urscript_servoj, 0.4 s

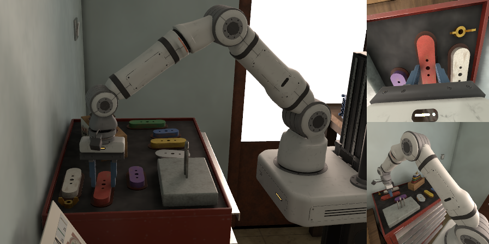R joints -11 41 83 0 55 -72, 670 113 987, 1 0 -100, 99 -12 1, 40. Torso joints 540. Base. Camera 691 1250 1568, -19 -92 -34, -98 19 3
servoj([-0.1844, 0.7158, 1.4524, -0.0050, 0.9659, -1.2645])
rq_move(163)
set_torso([0.540])
set_base([0.000, 0.000, 0.0000])

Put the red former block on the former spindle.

servoj([-0.1854, 0.6804, 1.4514, -0.0050, 1.0015, -1.2636])
rq_move(188)
set_base([0.000, 0.000, -0.0001])
